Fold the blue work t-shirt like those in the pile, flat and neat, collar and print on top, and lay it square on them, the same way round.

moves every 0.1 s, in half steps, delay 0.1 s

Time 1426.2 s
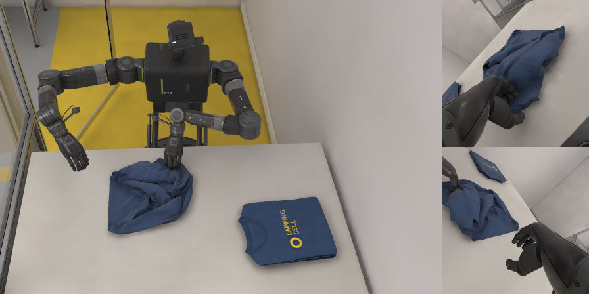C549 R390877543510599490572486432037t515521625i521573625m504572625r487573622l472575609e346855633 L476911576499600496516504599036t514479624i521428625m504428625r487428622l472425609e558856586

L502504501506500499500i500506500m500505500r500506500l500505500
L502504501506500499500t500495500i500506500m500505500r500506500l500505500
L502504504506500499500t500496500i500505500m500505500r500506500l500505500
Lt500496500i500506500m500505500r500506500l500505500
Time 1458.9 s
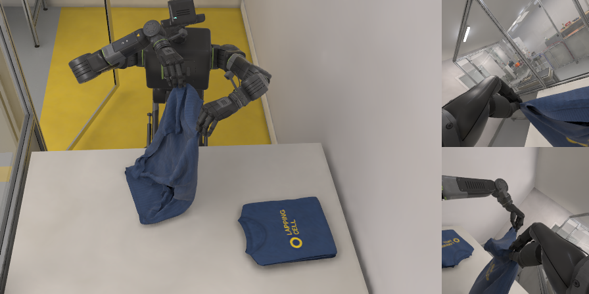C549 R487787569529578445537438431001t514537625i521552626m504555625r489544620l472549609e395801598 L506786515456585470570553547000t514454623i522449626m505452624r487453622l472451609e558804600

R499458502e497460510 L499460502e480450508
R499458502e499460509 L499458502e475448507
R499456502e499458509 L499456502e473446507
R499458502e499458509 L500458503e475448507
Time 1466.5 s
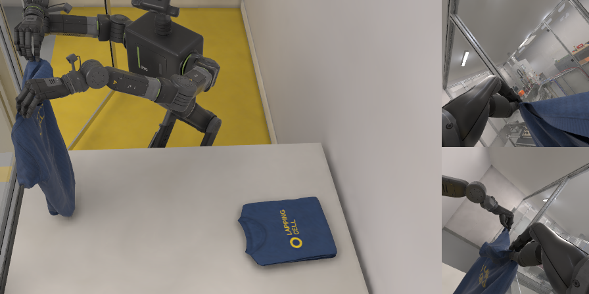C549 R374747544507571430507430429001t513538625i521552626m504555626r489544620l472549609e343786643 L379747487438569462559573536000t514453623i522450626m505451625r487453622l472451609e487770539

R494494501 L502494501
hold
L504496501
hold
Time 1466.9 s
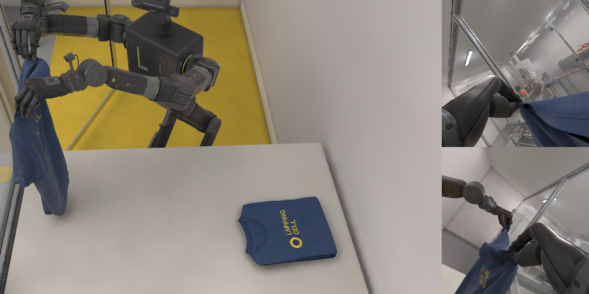C549 R372746544507571430507429430001t513538625i521552626m504555626r489544620l472549609e342786643 L379746487438568460557573537000t514453623i522450626m505451625r487453622l472451609e487770539

hold
hold
hold
R506496502 L506498502
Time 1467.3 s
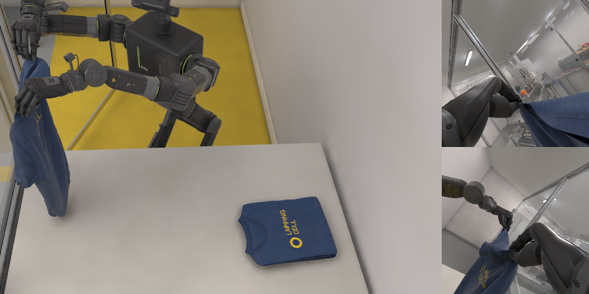C549 R372746544507571430507429430001t513538625i521552626m504555626r489544620l472549609e342786643 L379746487438568460557573537000t514453623i522450626m505451625r487453622l472451609e487770539

hold
hold
L504496501
hold
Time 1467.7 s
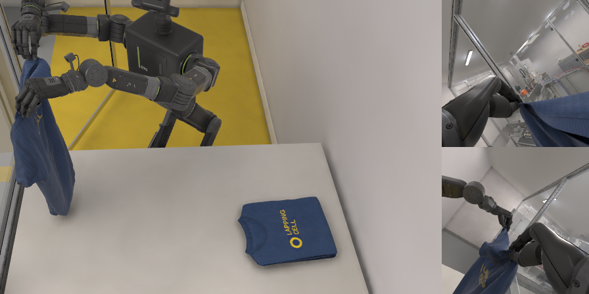C549 R373746544507571430507429430001t513538625i521552626m504555626r489544620l472549609e342786642 L379746487438568460557573537000t514453623i522450626m505451625r487453622l472451609e487770539

R503498502
hold
hold
hold
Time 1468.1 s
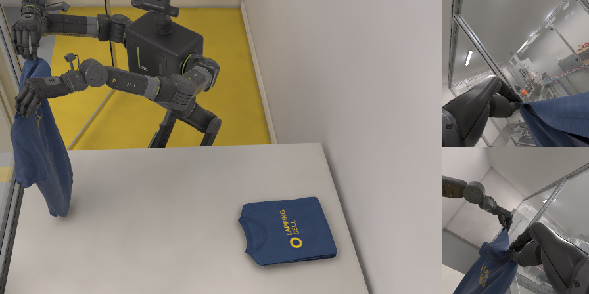C549 R373746544507571430507429430001t513538625i521552626m504555626r489544620l472549609e342786642 L379746487438568460557573537000t514453623i522450626m505451625r487453622l472451609e487770539

L503498502
hold
hold
hold
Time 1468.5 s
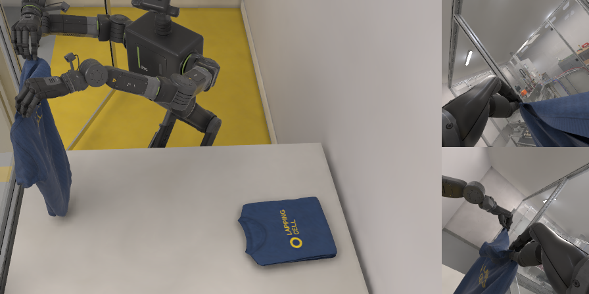C549 R373746544507571430507429430001t513538625i521552626m504555626r489544620l472549609e342786642 L379746487438568460557573537000t514453623i522450626m505451625r487453622l472451609e487770539

hold
hold
hold
hold
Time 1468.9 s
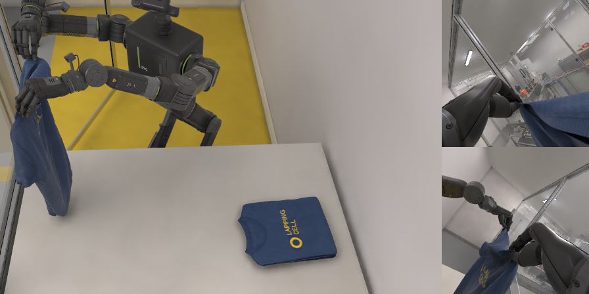C549 R373746544507571430507429430001t513538625i521552626m504555626r489544620l472549609e342786643 L379746487438568460557573537000t514453623i522450626m505451625r487453622l472451609e487770539

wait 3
R499496502 L498496503
R492494501e499496504 L492494501
R483492500499502502500 L483492500
R476492500497502500500 L476492500
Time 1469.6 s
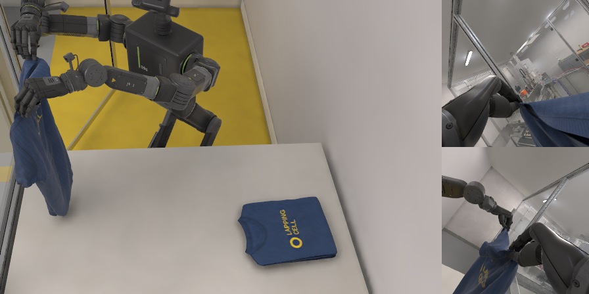C549 R372746544507571430507429430001t513538625i521552626m504555626r489544620l472549609e342786643 L378746487438568460557573537000t514453623i522450626m505451625r487453622l472451609e486770540

R474494498497504500500 L471492499499498502500
R473492500 L471492499
R476490500499504502500 L474492498
R476490500 L477492498
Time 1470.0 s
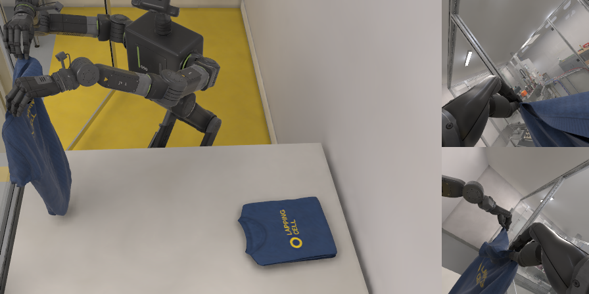C549 R366745543506570429506428430001t513538625i521552626m504555626r489544620l472549609e342786644 L373744486438568460556574537000t514453623i522450626m505451625r487453622l472451609e478769543

R481492499498504499500 L481494499
R488494499498502499500 L487494501499500502500
R496496499
L503496500
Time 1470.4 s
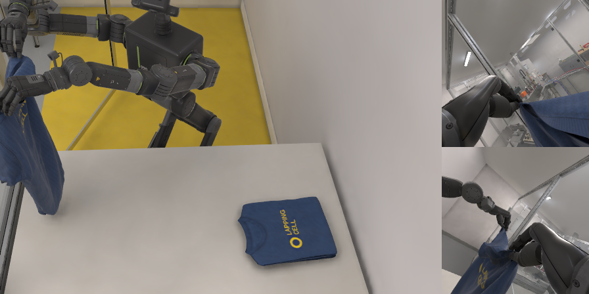C549 R361743543505569428504428431001t513538625i521552626m504555626r489544620l472549609e342786644 L368744486438567459556574537000t514453623i522450626m505451625r487453622l472451609e470768548

hold
hold
hold
hold
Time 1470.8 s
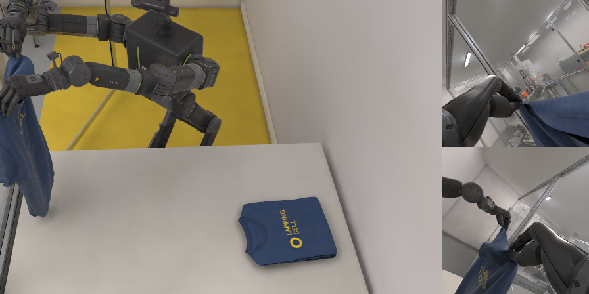C549 R361743543505569428504428431001t513538625i521552626m504555626r489544620l472549609e342786644 L367743485438567459556574537000t514453623i522450626m505451625r487453622l472451609e469768548

hold
R509500501 L509500504
R515502503502500501500 L515504503
R523506502 L525506503501500498500
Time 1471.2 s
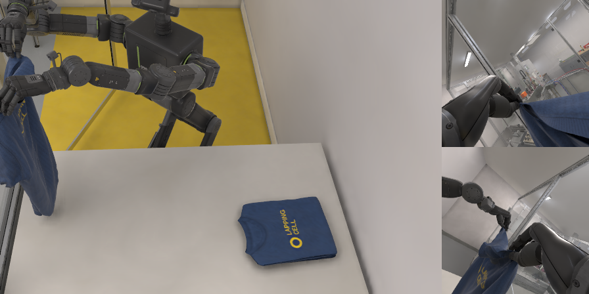C549 R361744543505569428504428431001t513538625i521552626m504555626r489544620l472549609e342786644 L367743486438567459556574537000t514453623i522450626m505451625r487453622l472451609e470768548

R528508503503498502500 L530510502501502498500
R533514502504498501500 L536514504502502497500
R539516504504498501500 L541520505502502497500e553506472
R544522504504498501500 L545522506502504497500e562506473
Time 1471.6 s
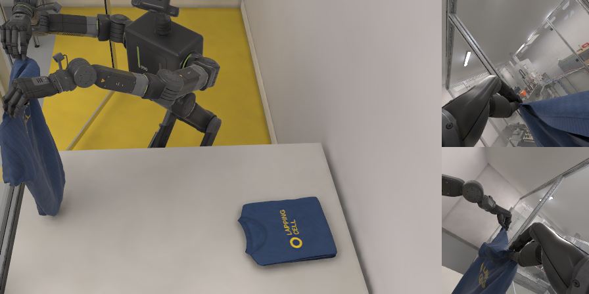C549 R366746543505571429505429430001t513538625i521552626m504555626r489544620l472549609e342786644 L372746486439568460557573537000t514453623i522450626m505451625r487453622l472451609e477770543

R548526505506496502500 L550526506504504495500
R548530505507496500500 L550530506505506494500
R549532504507496500500 L548534505505506494500
R546536504507494500500 L546536504505506494500
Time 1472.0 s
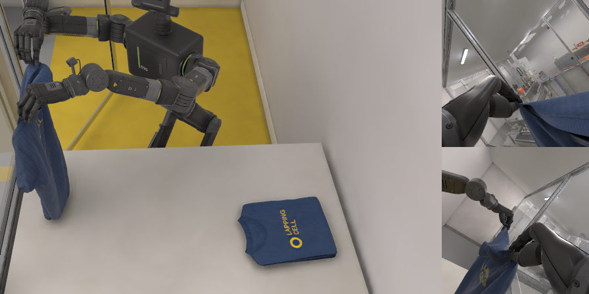C549 R374751544506573432507432427001t513538625i521552626m504555626r489544620l472549609e342787643 L381752487440571463561571537000t514453623i522450626m505450625r487453622l472451609e490771537

R544538504509494501500e498508499 L545538506503504492500
R541540505509494501500e500506497 L543540506503504492500
R541540505506494502500e498508499 L541540505503506492500
R541542505506494502500 L541540505506506492500
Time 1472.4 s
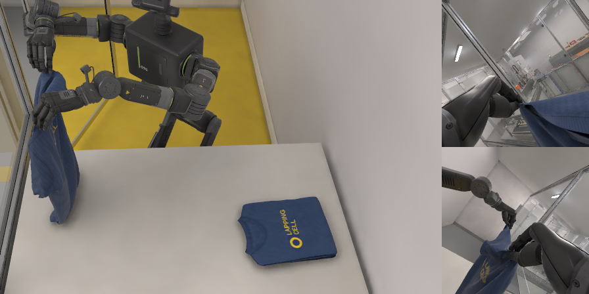C549 R383760544507577437510436424001t513538625i521552626m504555626r489544620l472549609e342789643 L390760488442574467565567536000t514453623i522450626m505450625r487453622l472451609e500775533

R541544505506494502500 L541542505506506492500
R541544505509494501500 L540546507504506491500
R541546505509494501500 L540546507503506492500
R538546505507494500500 L538544505503504492500
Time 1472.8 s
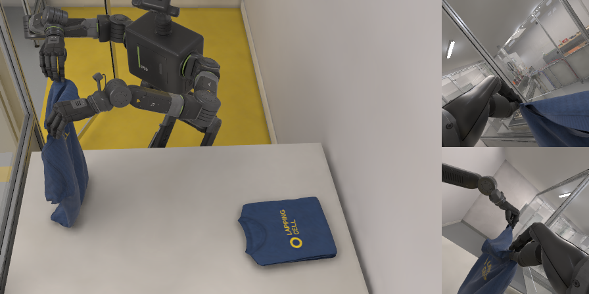C549 R391769545509580440514440421001t513538625i521552626m504555626r489544620l472549609e342791642 L398769488445579471570562535000t514453623i522450626m505450625r487453622l472451609e509780531

R538548505506494502500 L539546504505504494500
R538546505506494502500 L538546505506506492500e538518498
R540546507509494501500 L538546505504506491500
R540546507509494501500 L538544505503504492500
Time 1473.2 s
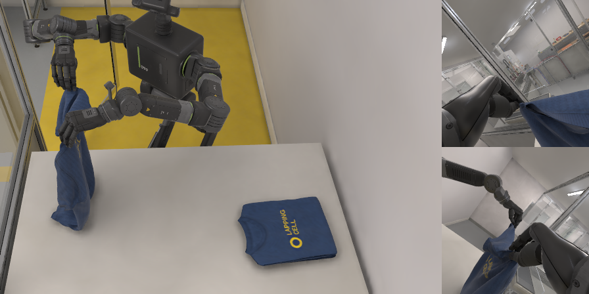C549 R398779546510583445518444419001t513538625i521552626m504555626r489544620l472549609e342794640 L405779489448582475574557535000t513453623i522450626m505450625r487453622l472451609e517785530

R540546507507494500500 L540546507503504492500
R539544504507496500500 L540544507505506494500
R541544505506494502500 L540544507505506494500
R541542505506494502500 L540542507503504492500
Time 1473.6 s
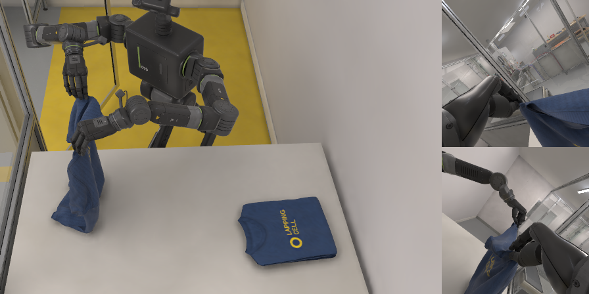C549 R406789546512586450521448417000t513538625i521552626m504555626r489544620l472549609e343797637 L413789490452585479578553533000t513452623i522450626m505450625r487453622l472451609e525789530

R540542507506494502500e505508486 L540542507503502492500
R540542507506494502500 L540540507502502494500
R541542508505494504500 L540542507502502494500
R541542508504494501500 L540540507502502494500
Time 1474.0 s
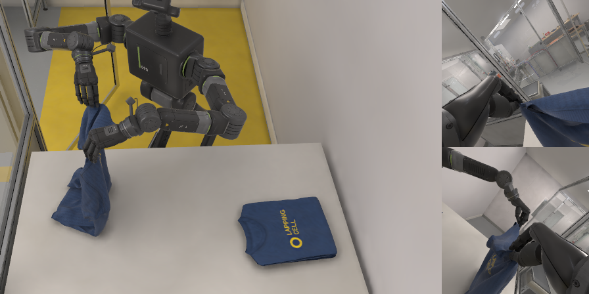C549 R414798547513588454525452416000t513538625i521552626m504555626r489544620l472549609e344799633 L421798490455587482581548533000t513452623i522450626m505450625r487453622l472451609e532794531

R540540507504494501500 L541540508502502494500
R541542508504494501500 L541542508504502495500e538514513
R541542508505494504500 L540542509501504496500e535510513
R541542508505494504500 L539540508501504496500
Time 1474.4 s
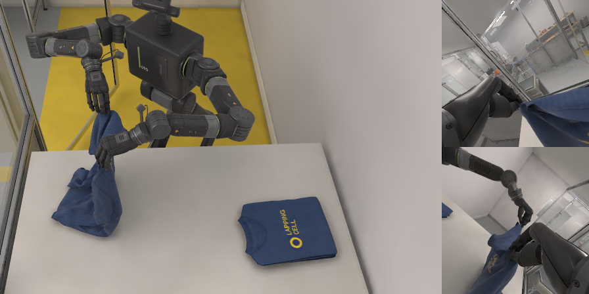C549 R423806548514589457529455415000t513538625i521552626m504555625r489544620l472549609e346802629 L430807491458589484583545532000t513452623i522450626m505450625r487453622l472451609e540797533

R540542507506494502500 L541540508502502494500
R541542508504494501500 L541540508502502494500
R541540508504494501500 L541540508502502494500
R541540508506494502500 L541540508504502495500
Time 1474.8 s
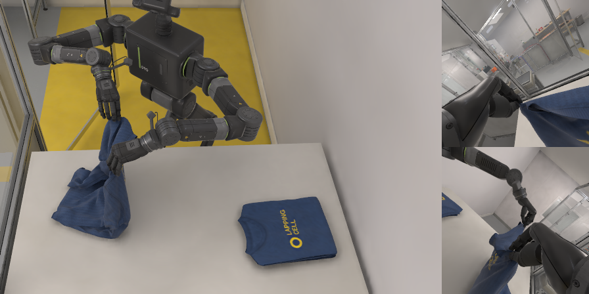C549 R431815549514591461533459415000t514538625i521552626m504554625r489544620l472549609e349806624 L438815492461591485585542531000t513452623i522450626m505450625r487453622l472451609e547800536

R541542508506494502500 L541542508504502495500
R541542508503494502500 L540540507502502494500
R541540508503494502500e524512473 L540538507
R537536507504496501500e522508476 L537534507501502496500
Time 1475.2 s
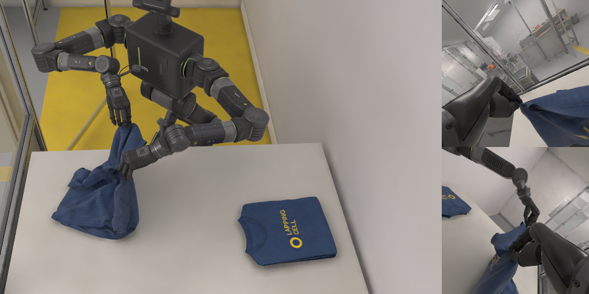C549 R440824550514593465537462415000t514538625i521552626m504554625r489544620l472549609e353809619 L447824493464592487587538531000t513452623i522450626m505450625r487453622l472451609e553804540

R533530506504496501500 L531530508501502496500
R525524506 L525524506501502496500
R521520505502496501500 L521520505502502497500
R516516505 L515514506
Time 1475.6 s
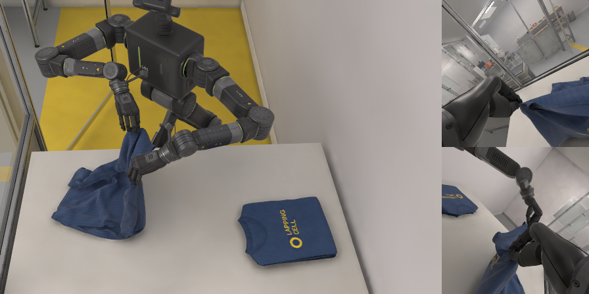C549 R447831550515594468540465415000t514538625i521552626m504554625r489544620l472549609e357811615 L454831494466593488588536530000t513452622i522450626m505450625r487453622l472451609e558805543

R512510504502498501500 L511510505
R505504504 L506504505
hold
hold
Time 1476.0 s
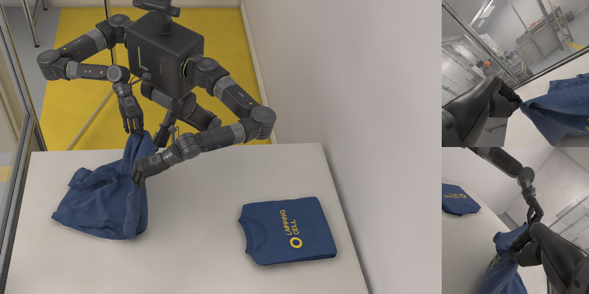C549 R449834551514594469541466416000t514538625i521552626m504554625r489544620l472549609e359813613 L456834494467594489589535530000t513452622i522450626m505450625r487453622l472451609e560806544

hold
hold
hold
R498498503 L495496504
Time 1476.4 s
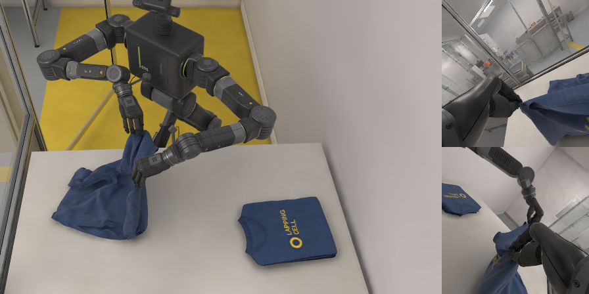C549 R449834551514594469541466415000t514538625i521552626m504554625r489544620l472549609e359813613 L456834494467594489589535530000t513452622i522450626m505450625r487453622l472451609e560806544

R496498505
hold
hold
hold
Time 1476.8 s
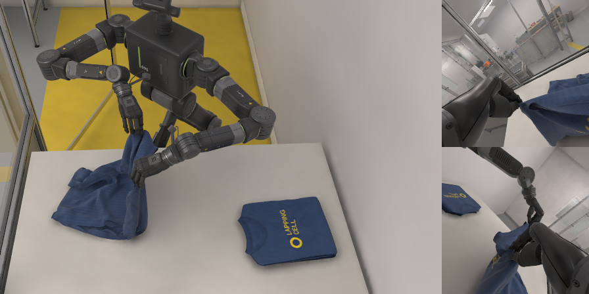C549 R449834551514594469541466415000t514538625i521552626m504554625r489544620l472549609e358813613 L455834494467594489589535530000t513452622i522450626m505450625r487453622l472451609e560806544

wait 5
R496496502 L495496504
R493496503 L490496503 B499501503
R488498503500502500500 L483496503498502499500 B498501505
R485498504500504500500 L479496502498504499500 B498502507
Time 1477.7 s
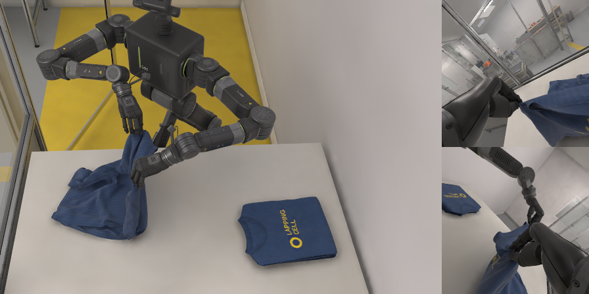C549 R449834551514594469542466416000t514538625i521552626m504554625r489544620l472549609e358813613 L455834494467594489589535530000t513452622i522450626m505450625r487453622l472451609e560806544

R478498504500504500500 L470496503500506500500 B497503510
R473498503500506500500 L463498500500506500500 B496503512
R469498502500506500500 L457498501500506500500 B495503514
R465496504500506500500 L450496504500506500500 B495504515
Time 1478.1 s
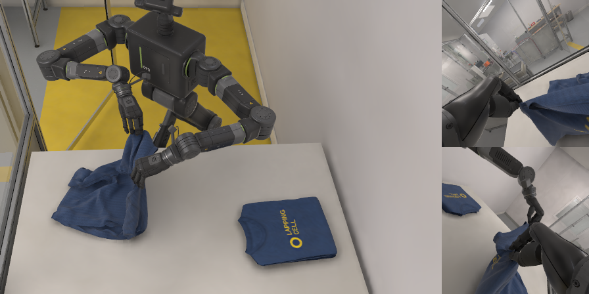C549 R449834551514594469541466415000t514538625i521552626m504554625r489544620l472549609e358813613 L456834494467594489589535529000t513452622i522450626m505450625r487453622l472451609e560806544

R459498505500508500500 L446496503500506500500 B494505517
R458498504500508500500 L440498501500508500500 B494505519
R456498503500508500500 L438498500500508500500e448496470 B494505520
R452498502500510500500 L433498501499508502500e450492471 B493506521
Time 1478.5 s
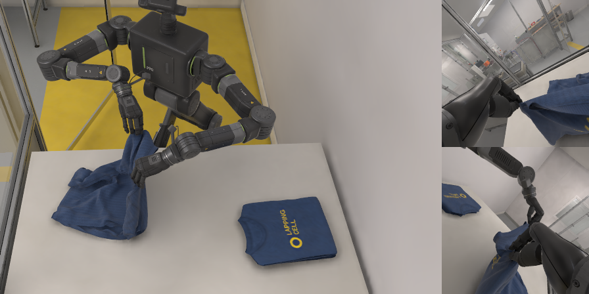C549 R449834551515594469541466415000t514538625i521552626m504554625r489544620l472549609e359814613 L456833494467594490589534530000t513452622i522450626m505450625r487453622l472451609e560806544

R448498504500510500500e471496533 L430496501497510500500 B492506522
R449498505500510500500 L429496503498510499500e438500470 B492506523
R448492504499510502500 L427492502500510500500e438502470 B493506523
R446502503500510500500 L427502502500510500500 B493506523
